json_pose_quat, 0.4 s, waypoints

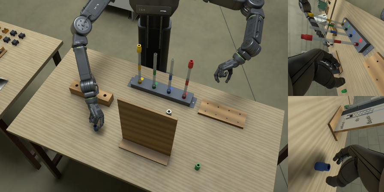R 700 -254 59, 46 -30 -84, 54 84 -1, 41, tips 12 12 104, 20 66 105, 5 66 105, -8 33 55, -18 32 49. L 495 373 232, 54 -2 -84, 4 100 0, 28, tips 13 -19 105, 20 -60 105, 5 -60 106, -8 -34 56, -18 -33 50. Base. Camera 1362 63 1287, -57 -5 -82, -9 100 0
{"right": {"position": [0.700, -0.254, 0.059], "rotation": [0.273, 0.268, 0.920, -0.083], "gripper": 0.041, "thumb": [0.012, 0.012, 0.104], "index": [0.020, 0.066, 0.105], "middle": [0.005, 0.066, 0.105], "ring": [-0.008, 0.033, 0.055], "little": [-0.018, 0.032, 0.049]}, "left": {"position": [0.495, 0.373, 0.232], "rotation": [0.284, 0.018, 0.959, -0.007], "gripper": 0.028, "thumb": [0.013, -0.019, 0.105], "index": [0.020, -0.060, 0.105], "middle": [0.005, -0.060, 0.106], "ring": [-0.008, -0.034, 0.056], "little": [-0.018, -0.033, 0.050]}, "base": [0.000, 0.000, 0.000]}

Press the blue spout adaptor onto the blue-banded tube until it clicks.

{"right": {"position": [0.702, -0.252, 0.030], "gripper": 0.031, "thumb": [0.012, 0.017, 0.104], "index": [0.020, 0.061, 0.105], "middle": [0.005, 0.061, 0.105], "ring": [-0.009, 0.033, 0.056], "little": [-0.017, 0.032, 0.049]}, "left": {"position": [0.495, 0.372, 0.232], "ring": [-0.008, -0.034, 0.055], "little": [-0.018, -0.032, 0.049]}}
